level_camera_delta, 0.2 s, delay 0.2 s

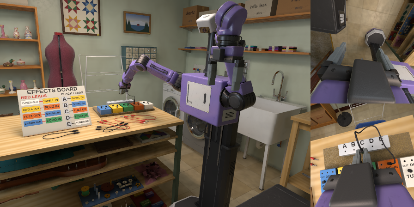R -284 394 1819, -31 75 58, 88 0 47, 11. L 230 109 682, 0 100 0, -50 0 87, 94. Base. Camera 1413, 1 26 97, 100 -3 0

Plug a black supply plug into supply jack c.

R490522518501498500489 L500500500500500500500
